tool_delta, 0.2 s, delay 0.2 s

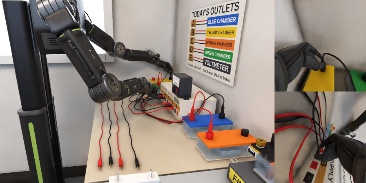R 121 368 1058, 79 59 18, -23 1 97, 8, tips 14 26 104, 13 56 105, 5 37 59, -8 34 52, -19 34 47. L 249 291 1424, 49 77 -42, -74 11 -66, 6, tips 15 -26 104, 13 -53 105, 6 -38 54, -9 -36 48, -18 -35 44. Base. Camera 410, 0 30 95, 100 0 0

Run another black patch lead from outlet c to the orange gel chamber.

R497495477503500503501t499499500i499499500m500500503r500500502l501499503 L506505481500497502502t498502500i500499500m500501505r500502506l500501504 B500500500
